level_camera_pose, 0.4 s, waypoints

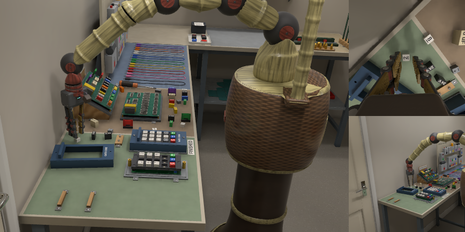R -350 749 1341, 0 100 0, 63 0 78, 27. Base. Camera 797, 2 44 90, 100 -5 0
R412687585500600500563500578027 B500500500

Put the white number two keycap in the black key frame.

R412692585500600500563500578011
